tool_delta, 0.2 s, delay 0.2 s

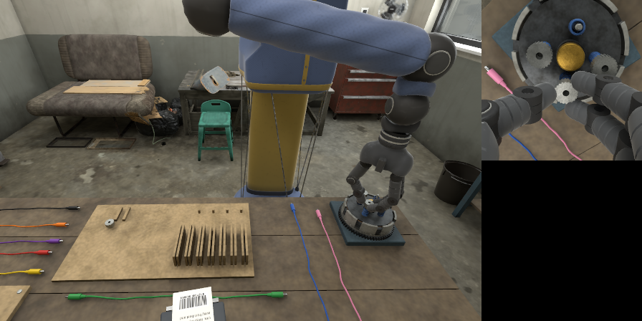R 349 462 489, 0 100 -1, 76 -1 -65, 10, tips 0 -17 176, 15 18 178, -15 14 177. Base. Camera 579, 1 57 82, 100 -1 0

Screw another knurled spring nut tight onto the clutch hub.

R502500501500500541490t500506498i500494498m500496498 B500500500
